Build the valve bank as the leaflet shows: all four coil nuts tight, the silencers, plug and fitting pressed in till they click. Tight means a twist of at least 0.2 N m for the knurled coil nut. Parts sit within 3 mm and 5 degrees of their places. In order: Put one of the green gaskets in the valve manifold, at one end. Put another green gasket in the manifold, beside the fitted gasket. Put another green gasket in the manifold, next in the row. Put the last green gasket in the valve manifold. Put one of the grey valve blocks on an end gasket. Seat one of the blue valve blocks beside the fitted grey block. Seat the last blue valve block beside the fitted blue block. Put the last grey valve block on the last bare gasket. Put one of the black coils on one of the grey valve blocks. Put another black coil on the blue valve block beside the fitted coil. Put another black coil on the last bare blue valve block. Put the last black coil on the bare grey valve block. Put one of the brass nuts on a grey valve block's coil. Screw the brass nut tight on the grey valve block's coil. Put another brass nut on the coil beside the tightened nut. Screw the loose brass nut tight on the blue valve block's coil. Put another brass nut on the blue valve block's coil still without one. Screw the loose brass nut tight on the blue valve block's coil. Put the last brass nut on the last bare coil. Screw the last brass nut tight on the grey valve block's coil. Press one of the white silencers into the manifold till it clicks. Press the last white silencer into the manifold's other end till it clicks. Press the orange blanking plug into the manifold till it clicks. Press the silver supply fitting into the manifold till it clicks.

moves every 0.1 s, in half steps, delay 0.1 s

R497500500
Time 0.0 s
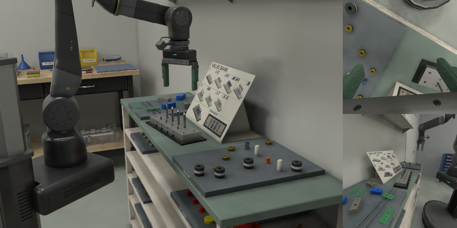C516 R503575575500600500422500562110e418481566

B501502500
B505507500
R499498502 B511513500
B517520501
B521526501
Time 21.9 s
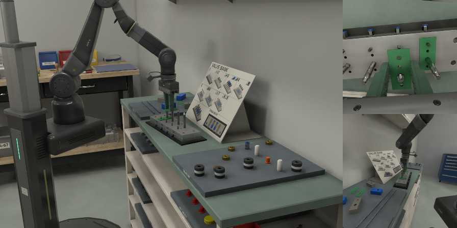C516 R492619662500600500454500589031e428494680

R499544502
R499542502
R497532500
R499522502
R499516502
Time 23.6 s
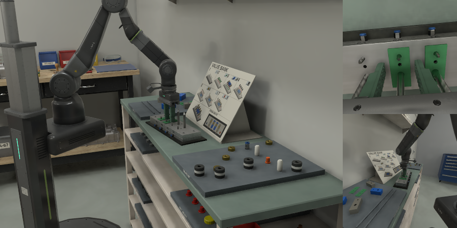C516 R492629662500600500454500589044e437499680

R498410503
R501416521500490500500
R509436550500474500500
R515464578500460500500
R516494595500452500500
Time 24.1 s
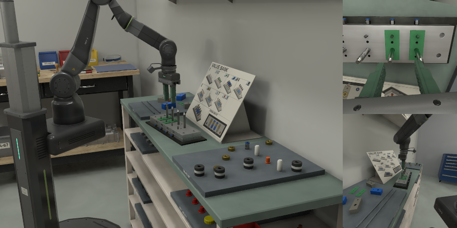C516 R493609670501600500443500582044e423491682

R517514601500450500500
R517520603500450500500
R517520603500448500500
R517520603500448500500
R519518602501448498500
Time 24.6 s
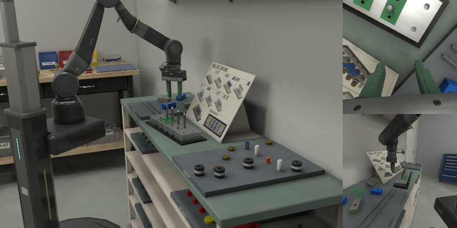C516 R499613698500600499411500545044e427494694

R517518601503448500500
R517518601502450501500
R516518602500450500500
R517518603501448498500
R517518601501448498500
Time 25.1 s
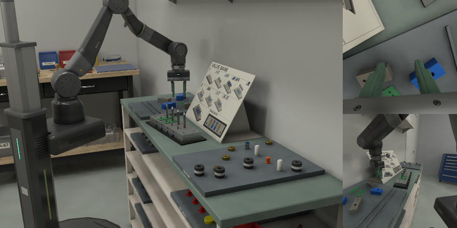C516 R504619727500600500400500496044e433501709

R517520598501450498500
R515520596501452498500
R512520584500458500500
R510524564500468500500
R507520539503480500500
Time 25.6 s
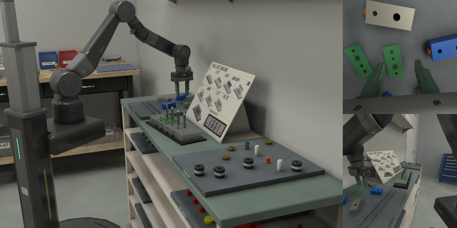C516 R509625752500600499412500453044e438512724

R500508516
hold
hold
hold
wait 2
R498498496
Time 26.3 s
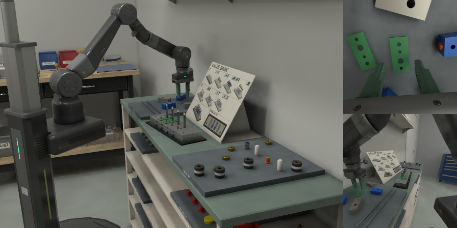C516 R510627756500600500415500448044e440515727

hold
hold
hold
R497518500
R497538500
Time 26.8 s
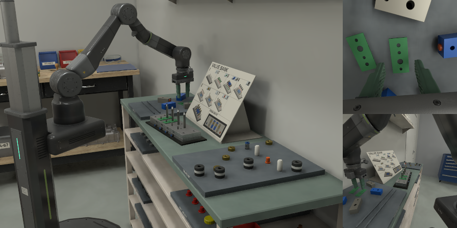C516 R510627756500600501414500448044e440514726

R498544499
R498536499
R498518499
R497504500
hold
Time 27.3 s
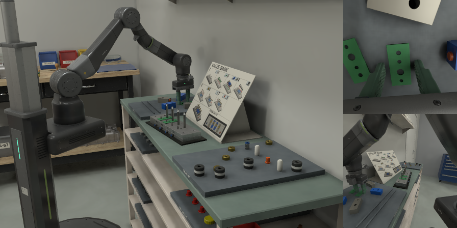C516 R510636755500600500414500448044e443519729

hold
R498498499498500499460
R498498499500500500460
R497498500500500500460
hold
R497498500500500500469
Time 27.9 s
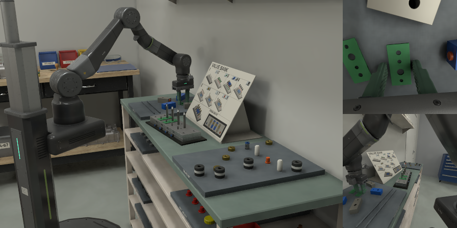C516 R510636756500600500414500448031e443519729

hold
R498494496
R494472488500504500500
R487448474500512500500
R477438451500524500500
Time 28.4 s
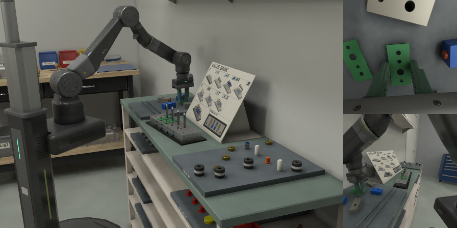C516 R509632754500600500413500450031e442517728

R471442431500536500500
R466448417500540500500
R466454414499542502500
R469458411499544502500
R474464408499546502500
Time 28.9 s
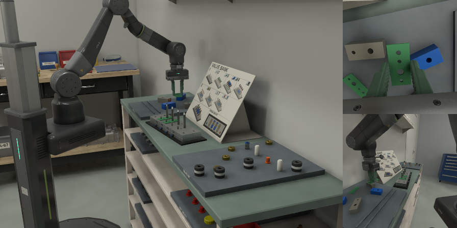C516 R502618733500600501401500484031e432503714

R479470404498546499500
R483476402498544499500
R488480399500544500500
R494486398499544502500
R498492399499544502500
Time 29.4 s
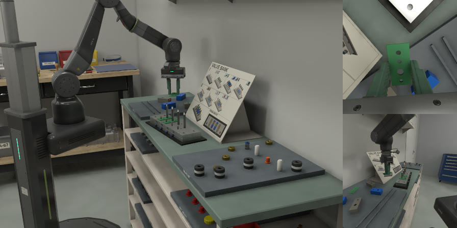C516 R498611706500600501404500528031e426494700

R501498399500544500500
R503498397498542499500
R503498397498542499500
R504498398498544499500
R504498398499544502500
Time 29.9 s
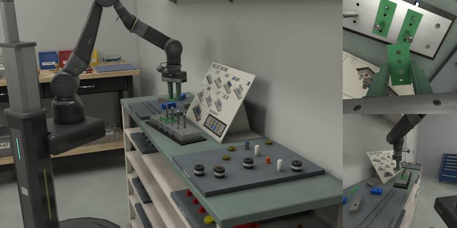C516 R499611677500600501424500565031e427493687

R502500402499542502500
R502504407498538499500
R503508426498530499500
R501512447500522500500
R498510473500512500500
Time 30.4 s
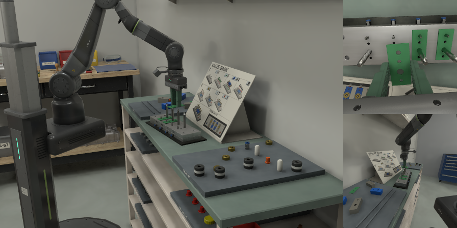C516 R500612653500600500451500587031e430495676

hold
hold
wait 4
R499500502
hold
hold
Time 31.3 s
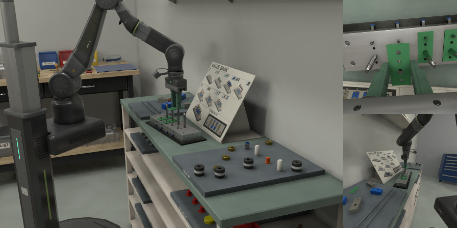C516 R500613651500600500454500589031e432496675

hold
R497500500
R497504500500502500500
R497510500
R499516502
R499518502
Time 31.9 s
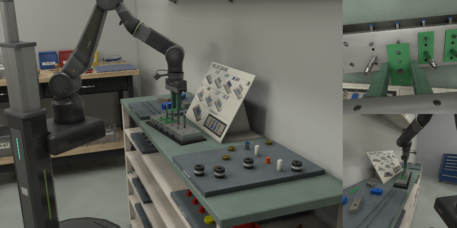C516 R500615651500600501455500589031e432497675

R497516500
R497508500
hold
hold
hold
R499516502
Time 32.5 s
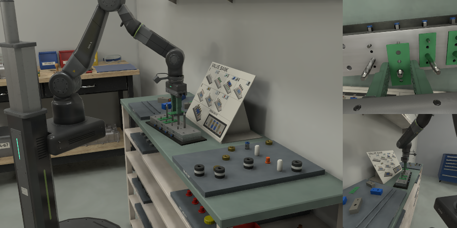C516 R500618651500600500455500589031e434498674

R499534502
R499544502
R497542500
R499532502
R499522502
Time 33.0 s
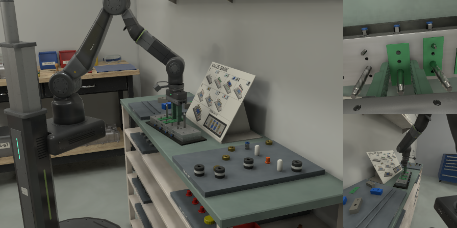C516 R500628651500600501455499589031e439502674

R499516502
R499514502
R499508502
hold
hold
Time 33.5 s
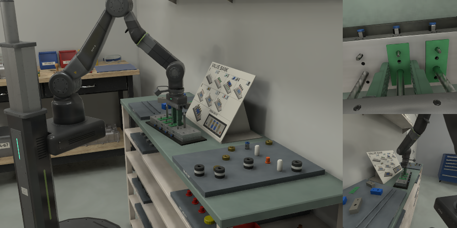C516 R500632651500600500455500589031e442504674

R499500502500500500513
hold
hold
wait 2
R497498500
R497492500
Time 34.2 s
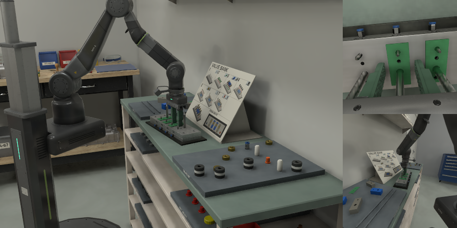C516 R500632651500600500455500589044e442504674

R498464499
R498434499
R498412503
R498408512500502500500
R509426540500514500500
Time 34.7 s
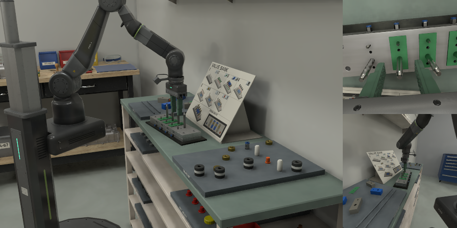C516 R500616651500600500455500589044e435498674

R517452572500526500500
R521482596500532500500
R522506604500534500500
R523516606500536500500
R525518607500536500500
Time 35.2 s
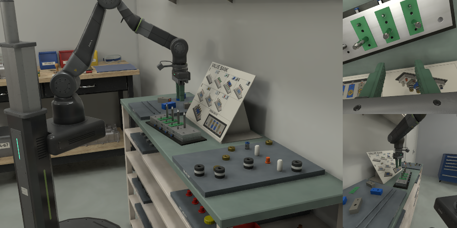C516 R505609674500600500480500598044e431496684

R522518607502536501500
R522516607503536500500
R523516606501536498500
R523516606501536498500
R523518606501536498500
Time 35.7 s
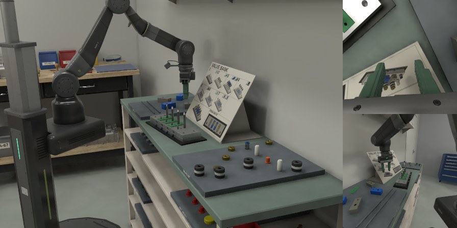C516 R513615704500600500515500599044e437501698

R523518606500536500500
R522516604500536500500
R522516604501536498500
R522516604501536498500
R525516604501536498500
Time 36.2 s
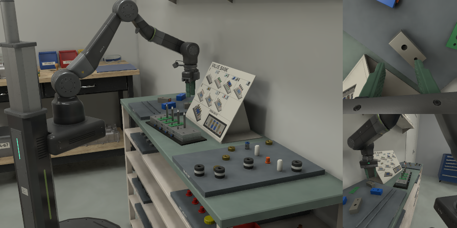C516 R520620734500600500549501587044e443511713

R523516603501536498500
R521518596501534498500
R516522576500526500500
R511522557500518500500
R505514529501510498500
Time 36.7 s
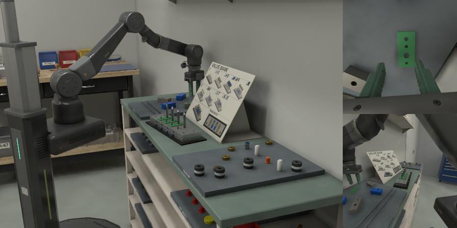C516 R526626759500600499572501569044e448524728

hold
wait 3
R497498500
hold
hold
hold
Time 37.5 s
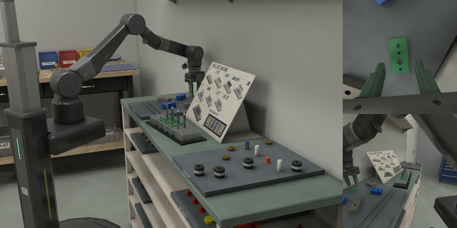C516 R526627761500600500574500567044e449527730

R497518498
R497538498
R498542499
R497534500
R497518500
R497504500
